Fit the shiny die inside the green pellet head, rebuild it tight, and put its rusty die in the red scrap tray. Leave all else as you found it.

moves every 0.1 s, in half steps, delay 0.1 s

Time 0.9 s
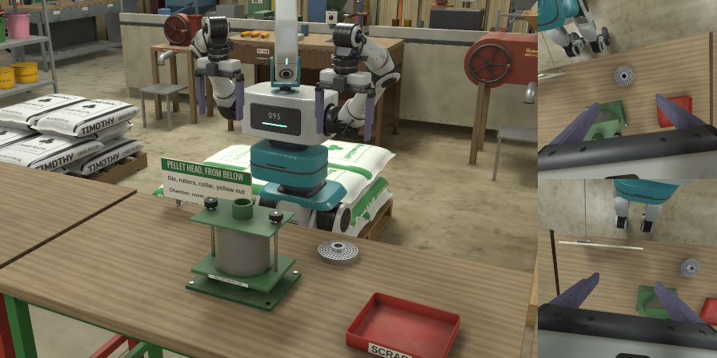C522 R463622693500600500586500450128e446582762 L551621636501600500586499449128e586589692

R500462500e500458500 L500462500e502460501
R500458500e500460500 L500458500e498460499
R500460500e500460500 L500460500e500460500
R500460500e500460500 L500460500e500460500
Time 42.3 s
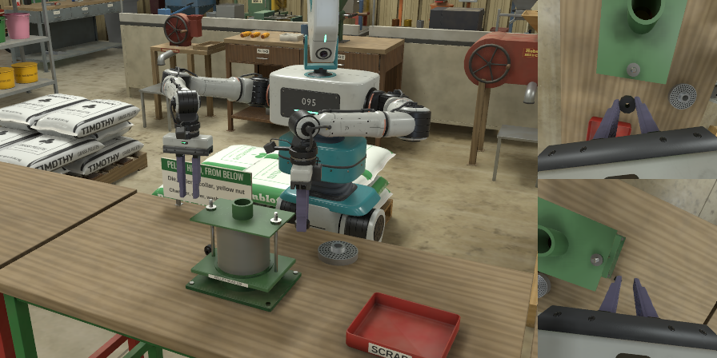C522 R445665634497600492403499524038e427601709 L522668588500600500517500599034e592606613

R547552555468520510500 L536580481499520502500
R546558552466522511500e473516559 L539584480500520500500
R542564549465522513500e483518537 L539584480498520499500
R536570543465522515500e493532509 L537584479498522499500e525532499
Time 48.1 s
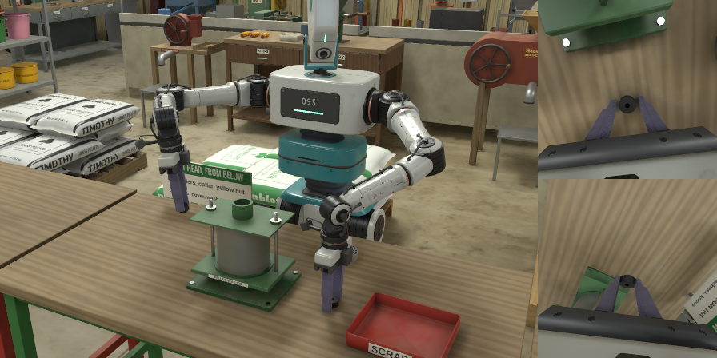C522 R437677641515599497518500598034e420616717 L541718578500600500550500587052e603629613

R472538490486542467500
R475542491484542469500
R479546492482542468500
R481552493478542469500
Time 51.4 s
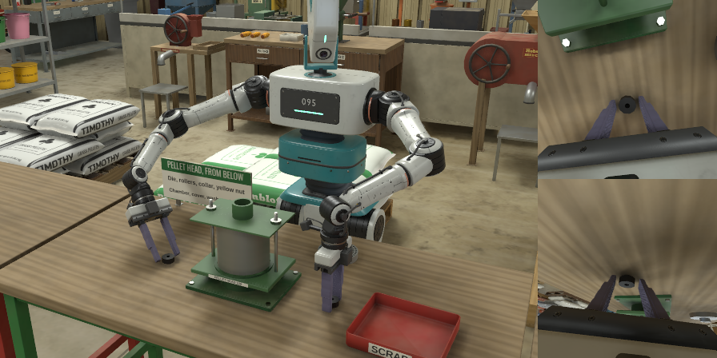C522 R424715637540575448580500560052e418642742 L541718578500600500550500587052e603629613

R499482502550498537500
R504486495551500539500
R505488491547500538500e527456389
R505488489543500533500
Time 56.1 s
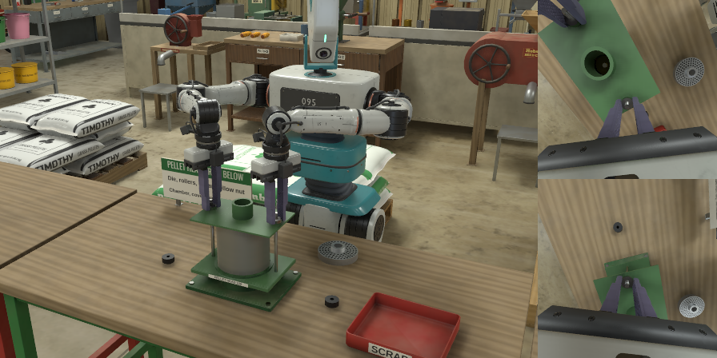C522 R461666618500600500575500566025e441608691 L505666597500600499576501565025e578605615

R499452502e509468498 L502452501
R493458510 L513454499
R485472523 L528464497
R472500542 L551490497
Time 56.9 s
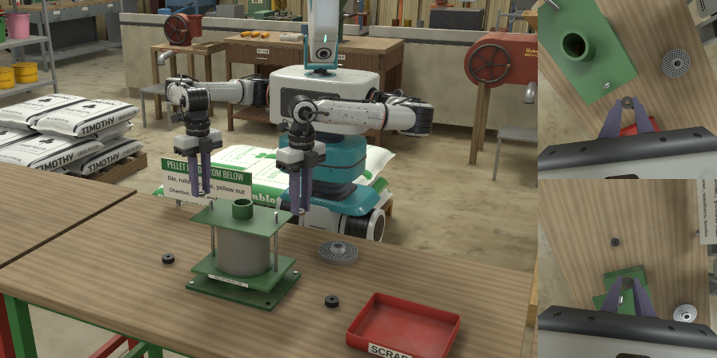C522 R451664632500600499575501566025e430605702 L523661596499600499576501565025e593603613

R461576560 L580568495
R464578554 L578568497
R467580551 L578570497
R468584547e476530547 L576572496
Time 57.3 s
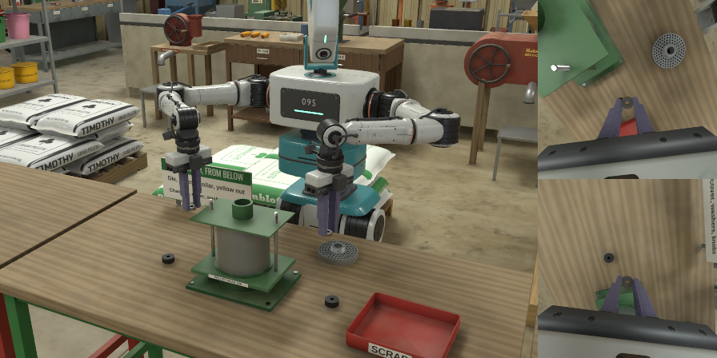C522 R443681645500600499575500566025e421614716 L540677595500600500576500565025e611610614

R471586544e484528543 L574574496e535516510
R475590539e488534534 L572574495e561522519
R479594531e494534523 L569574497
R486586519e498534514 L569578497
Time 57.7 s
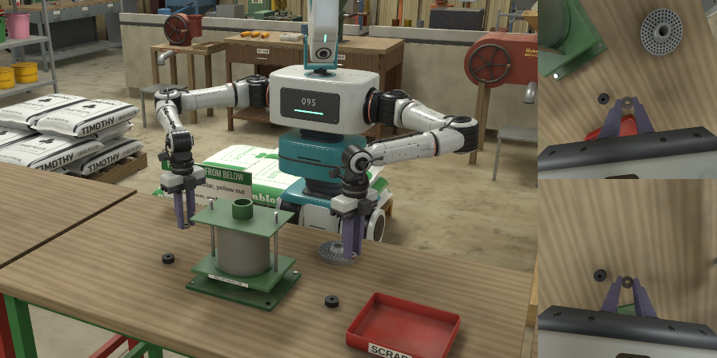C522 R437701654500600500575500566025e417621725 L557693594500600500576500565025e625616618

R490576512500502500500e502534507 L566580495
R496558505e504526499 L553576496
R500538500e504514495 L538570498
R500522500 L521552500
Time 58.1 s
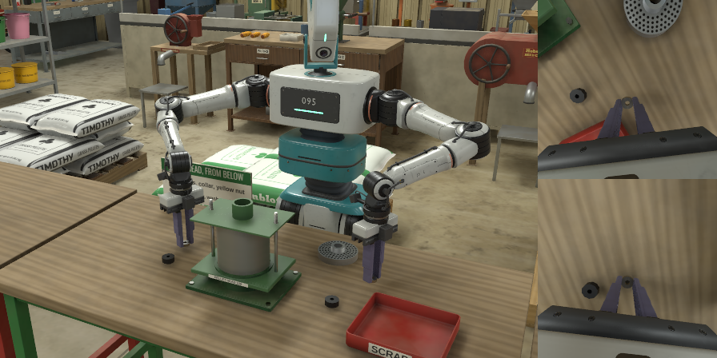C522 R435716657500600500576500565025e417628727 L569710594500600501576500565025e635621623

R500514500 L507534498
R500508500 L500522500
R500506500 L498516501
L500510500
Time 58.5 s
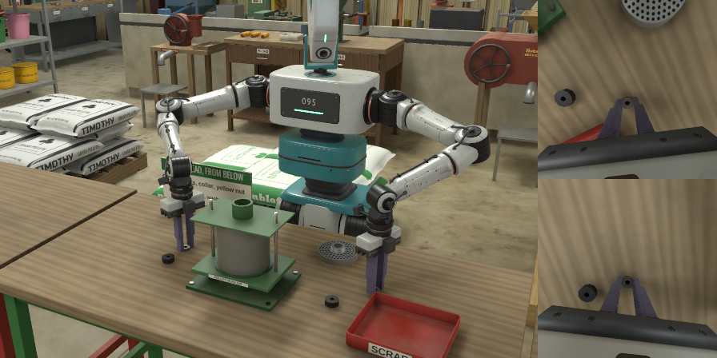C522 R435719657500600500576500565025e418629726 L571718594500600500576500565025e635624623

R500502500500500500519 L500508500498500499519
hold
hold
hold
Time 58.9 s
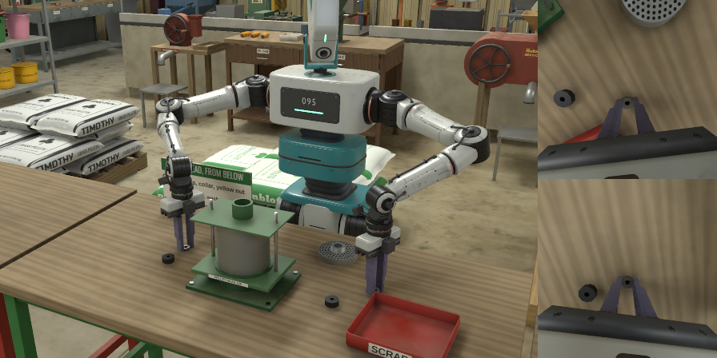C522 R435719657500600499576500565033e418629727 L571718594500600500576500565037e635625623

L498500499
hold
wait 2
R498486499 L498486499
R498466499500502500532 L498468499500506500500
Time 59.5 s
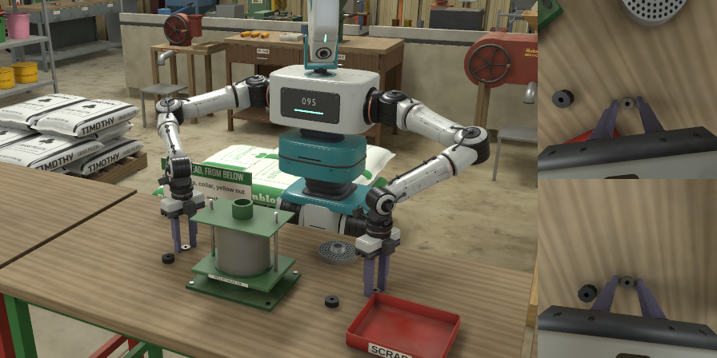C522 R435719657500600500576500565044e418629727 L571719594500600500576500565044e635625623

R501436498500510500500 L490442497500536500500
R505414497500518500500 L484424498502568501500
R508400494500526500500 L478418496500588500500
R511398491502530501500 L476422497500594500500
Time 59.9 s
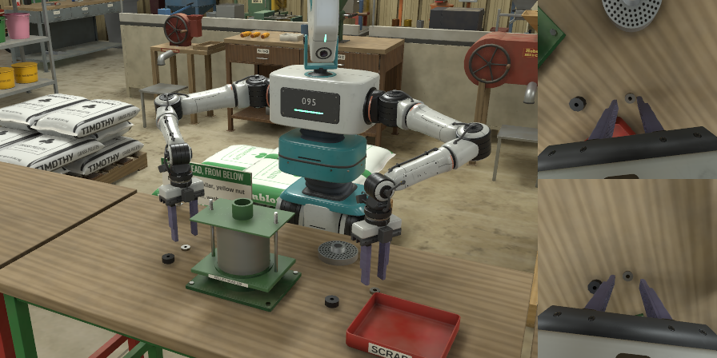C522 R435706656500600499580500559067e417625728 L569707594500600500591500542044e635621623

R516398481502532501500e503456480 L476428497500596500500e486474490
R522402475500532500500e510454472 L476432495500598500500e484474489
R529406471501534498500e514456464 L476432495501598498500e480476488
R534410466501536498500 L476432497501598498500e480478490
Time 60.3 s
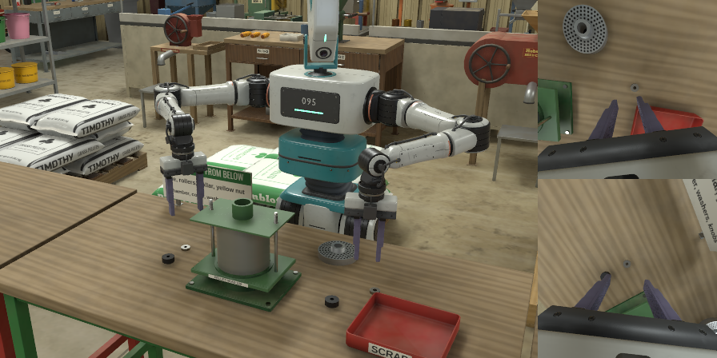C522 R439683652500600499592501538076e417615725 L564691593499600500596501471044e633616622

R541416457500536500500 L476434497500598500500e476480489
R546426453502534501500 L476434495500596500500e479476492
R552434446500534500500 L474432495500596500500
R556444439500536500500 L474430497500598500500
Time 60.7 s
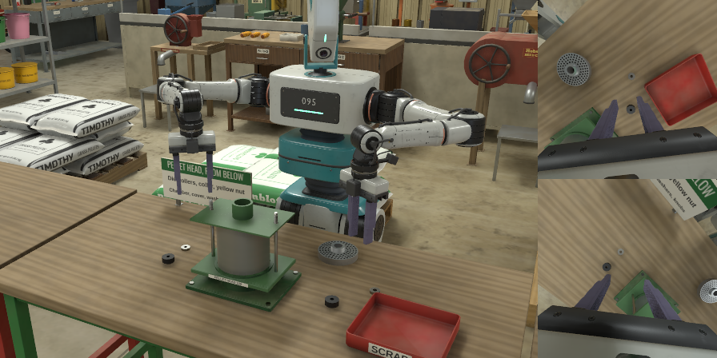C522 R448664644500600500599500512076e423606714 L558676592500600500550500414044e628611619

R562452434500536500500 L471426498500598500500
R567462431500534500500 L472426496500594500500
R570474428498534499500e572474429 L476434495500576500500
R571484424498532499500 L482450497500554500500
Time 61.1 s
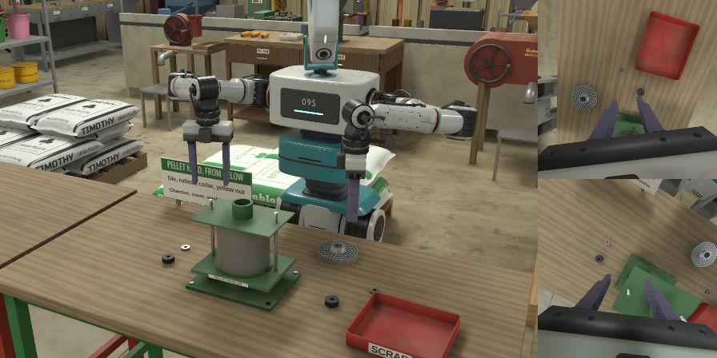C522 R461653629500600501599500485076e435601698 L552659591500600500479500402044e621606617

R571494424498530501500 L490474499500528500500
R570506428498528501500 L496492499
R556518441498522499500
R538528459498514499500 L500500500498500499500
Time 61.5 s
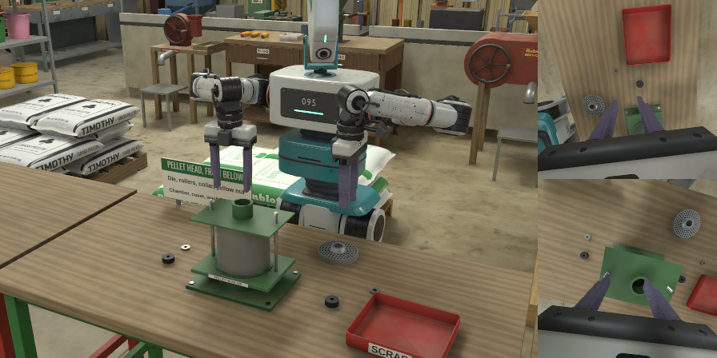C522 R477652613500600500592500462076e455598683 L550652591500600500455500411044e618604616

R519542478498508499500 L500500500
R504550493
R499546498
R498536499e492510498
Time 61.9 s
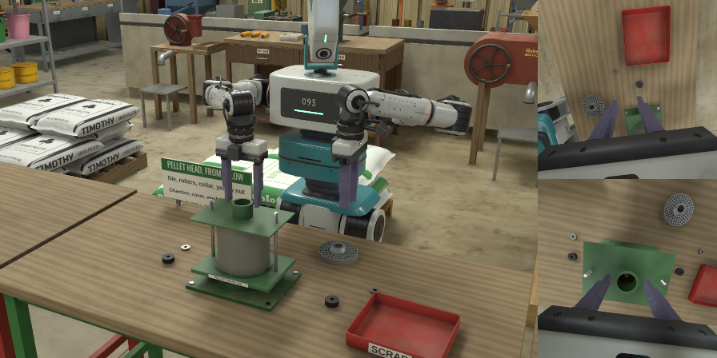C522 R483660608500600500589500455076e462603679 L550652591500600500455500411044e618604617

R500524500
R500514500500500500460
R498508499500500500460
R500504500500500500460
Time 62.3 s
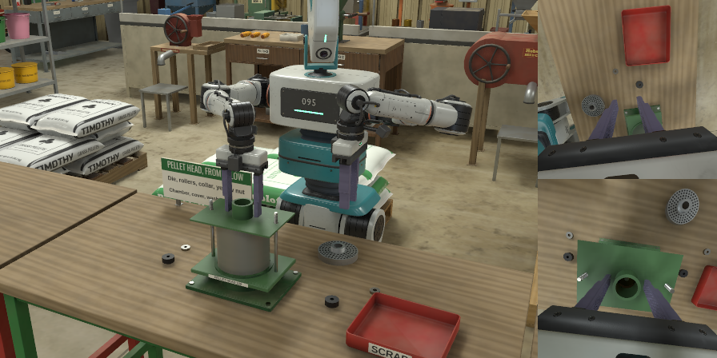C522 R483666608500600500589500455076e461605679 L550652591500600500455500411044e618604617

hold
R500500500500500500460
R500498500500500500490
R500498500500500500490
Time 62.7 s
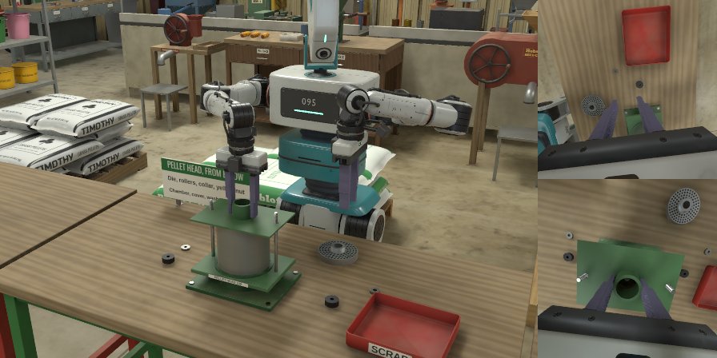C522 R483667608500600500589500455055e460606679 L550652591500600500455500411044e618604617

R500498500500500500490
hold
hold
hold
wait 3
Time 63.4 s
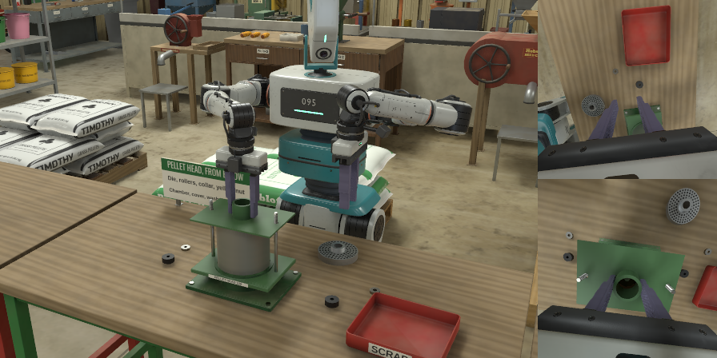C522 R483667608500600500589500455056e461606679 L550652591500600500455500411044e618604617

hold
R500496500
hold
hold
R500480500
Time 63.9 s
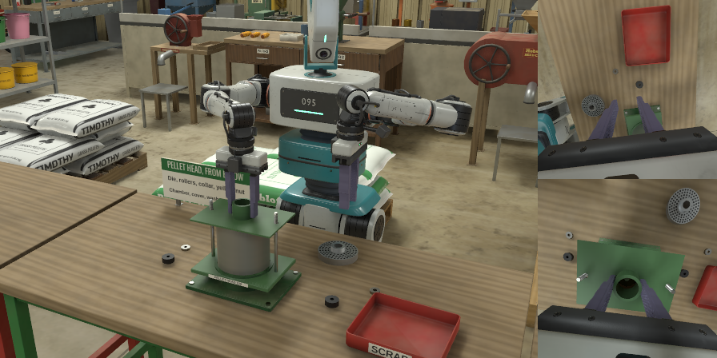C522 R483667607500600500589500455056e461606679 L550652591500600500455500411044e618604617

R500464500
R502450501
R499442504
R482446514
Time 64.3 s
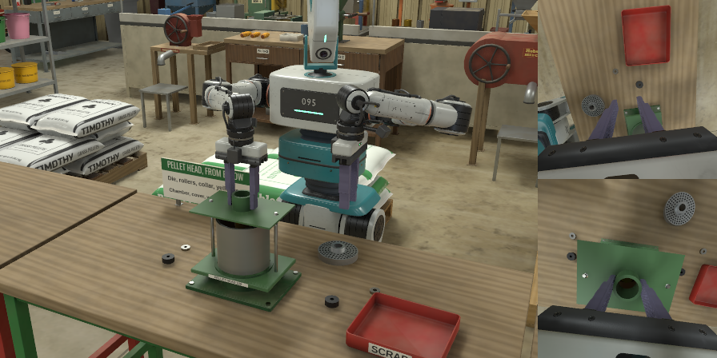C522 R483659607500600500589500455056e462603679 L550652591500600500455500411044e618604617

R462456525
R437468539
R421474551e424486547
R414482557e422488555
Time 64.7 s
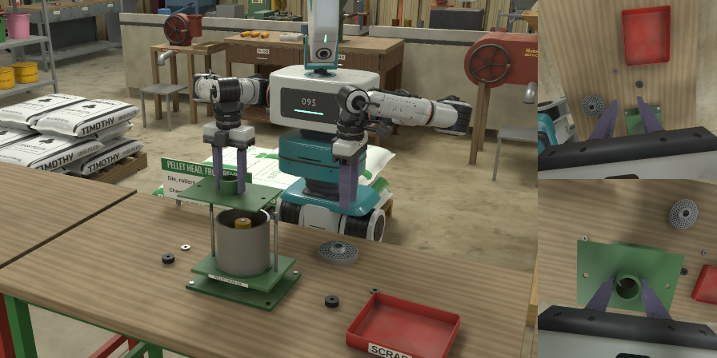C522 R472651614500600500589500455056e454599684 L550652590500600500455500411044e618604617

R414488557e428498559
R414496557e437500555
R414500555 L500500500
R412504556
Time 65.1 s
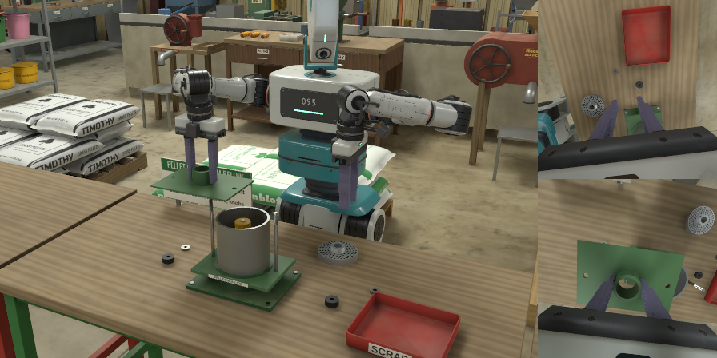C522 R453649626500600500589500455056e438598697 L550652591500600500455500411044e618604617

R414508557
R414516555
R417520554e462510560 L497500503500500500490
R417526554 L478504512e488492499
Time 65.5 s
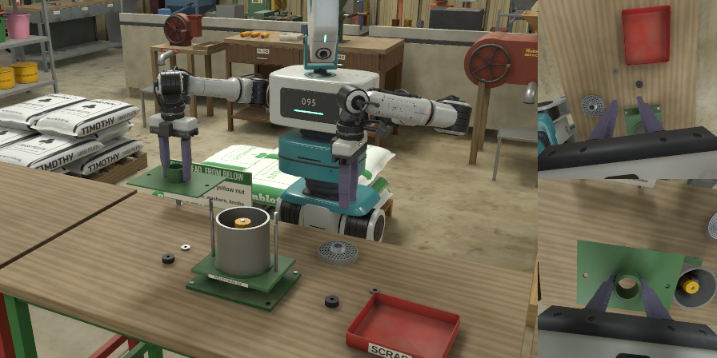C522 R433653638500600500589499455056e426601710 L550652591500600500455500411044e618604617

R419530552 L456506525
R419540552 L433508539
R422546549 L416512547
R429554547 L412514548
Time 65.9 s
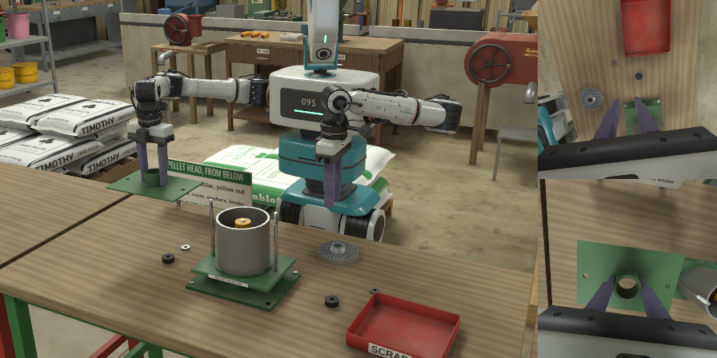C522 R415662650500600500589499455056e419605723 L538654597500600500455500411034e611602615

R434560544 L414514549501500502500
R439568539e488524534 L413514551e428494499
R445574534e492524527 L413516551e420492503
R455582529e494530521 L412518548e419498507
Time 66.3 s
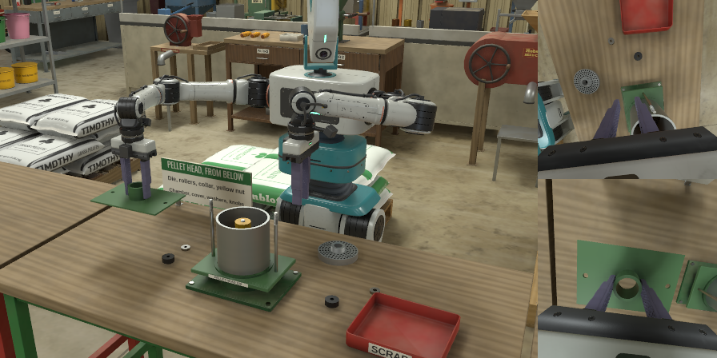C522 R400677659500600500589500455056e416612732 L519657608500600500455500411034e595602614

R462590525e496534513 L414520549
R472592517e499534504 L416522549
R479592515e501534498 L419524546
R488586507e503532497 L433526537
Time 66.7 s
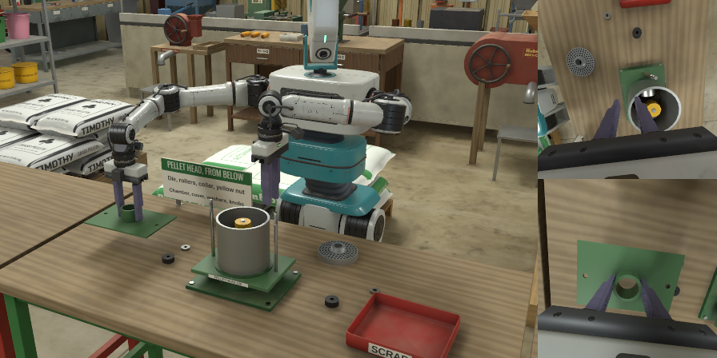C522 R393698664500600500589500455056e415619735 L499662618500600500455500411034e576602616

R495576505e504532493 L455532527
R499554502e504526493 L478548511
R501532498e503512490 L493560502
R502518501 L502560501
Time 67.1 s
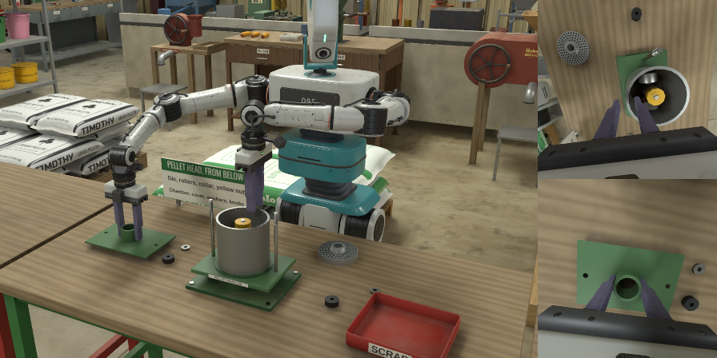C522 R391713665500600500589500455056e416626733 L491671623500600500455500411034e566605619

R502508501 L502546499
R500504500 L502530501
R500502500 L501520502
L500510500
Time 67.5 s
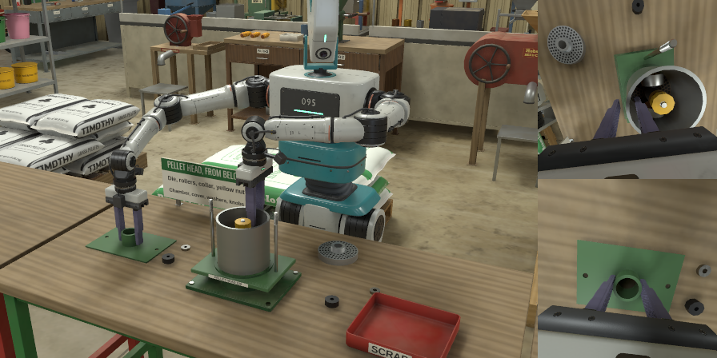C522 R391716665500600500589500455056e416628733 L491680623500600500455500411034e566611618

hold
hold
R500500500500500500520 L500498500500500500466
hold
hold
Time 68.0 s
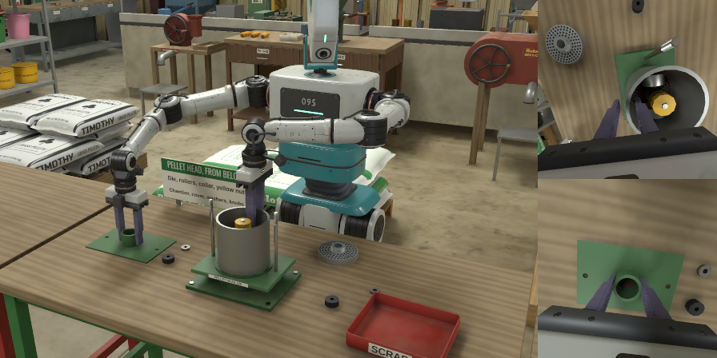C522 R391716665500600500589500455056e416628733 L491681623499600500455500411034e566612618

hold
hold
hold
hold
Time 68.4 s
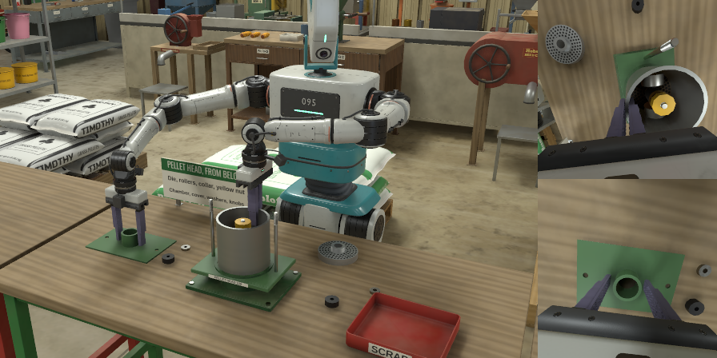C522 R391716665500600500589500455076e416628732 L491681623499600500455500411006e566612618

hold
hold
hold
R502502501
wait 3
L502490501
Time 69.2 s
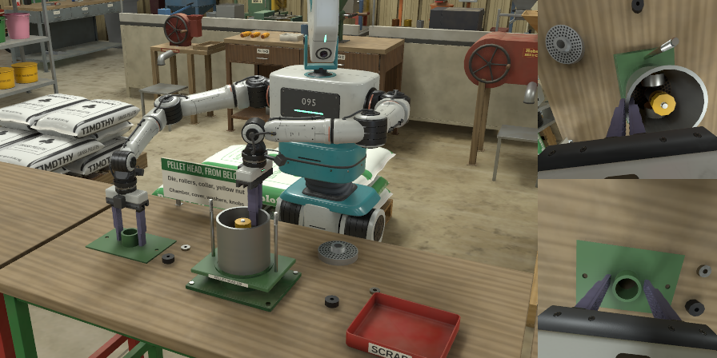C522 R391717665500600500589500455076e416628733 L491681623499600500455500411007e566612618

L502478501
R498498499 L498456499
L499434502
L498418499
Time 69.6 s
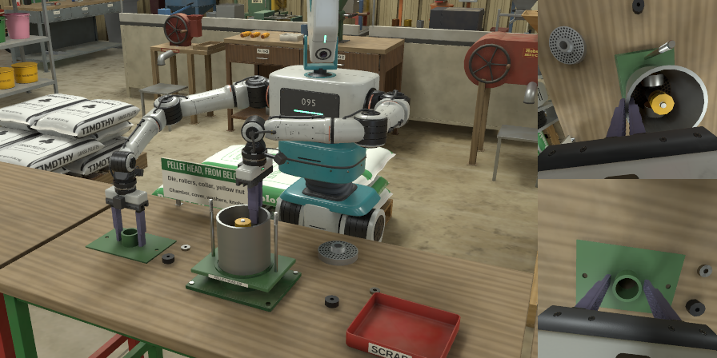C522 R391717665500600500589500455076e416628732 L491678623500600502455502411007e566611618

L499410498e502450507
L499410498e502450509
L498412499e499456510
L498416499e499458512
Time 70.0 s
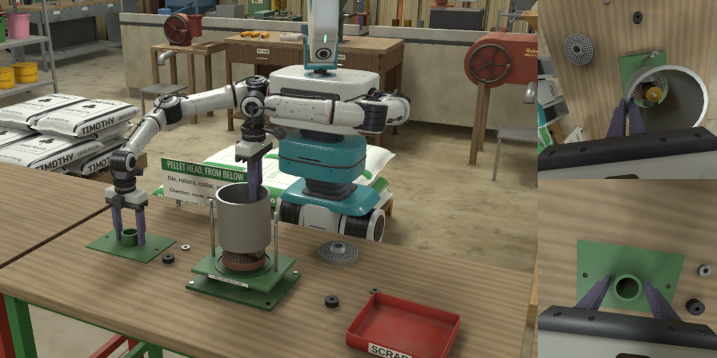C522 R391717665500600500589500455076e416628732 L491663623501600502455502411007e565602620

L498416499e498458514
L500410500e495454517
L502402499e496448522
L511408497e507442521
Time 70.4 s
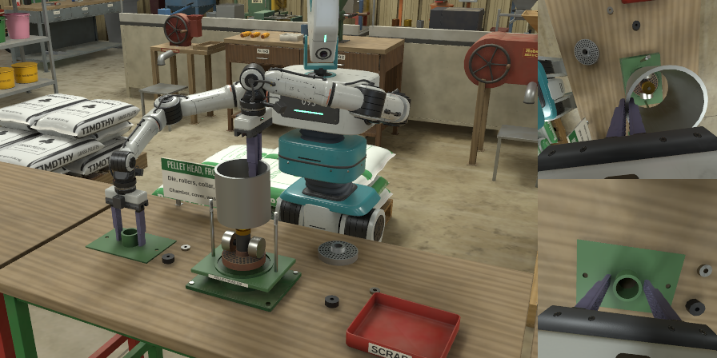C522 R391717665500600500589500455076e416628732 L491643623501600502455502411007e563593623

L519422497e520444518
L533440493e537448510
R502492501 L548458491e552462498
R502456501 L570478488e574482481
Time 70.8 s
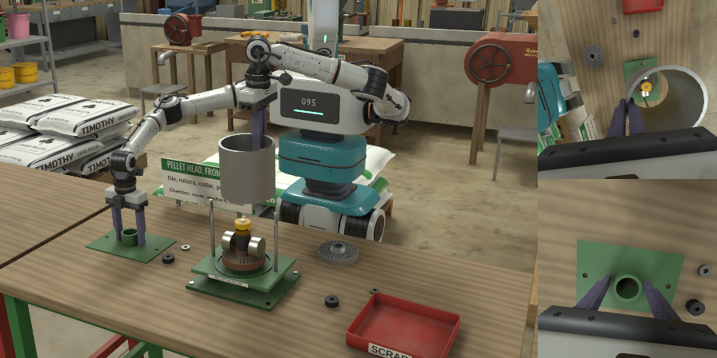C522 R391717665500600500589500455076e416628732 L495627622500600502455502411007e567582627

R502420501500500500482 L587496487e590498473
R514402494500508500500 L599508486e603508473
R530402483500518500500 L604520485e606516476
R543410473500522500500 L602528485e607522482
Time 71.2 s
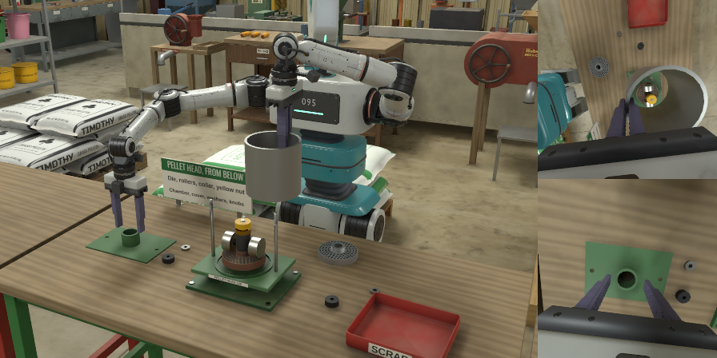C522 R393702664500600500588500453076e415622735 L514626620500600502455501411007e585582622

R557420466500524500500 L600532484e605526490
R565428460502524501500 L600534484e602530497
R570432457501526498500 L600536484e600534505
R575436454501528498500 L598538484e598538513
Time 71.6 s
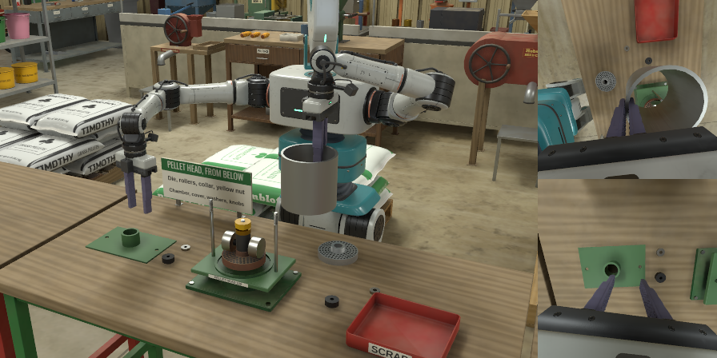C522 R404684656499600500578500438058e416615731 L536635617500600502455501411007e609588619

R576442453500528500500 L597540486e596538521
R578446451500530500500 L597540486
R580448452501530498500 L596540485496500501500
R580452452501530498500e530470446 L596542485
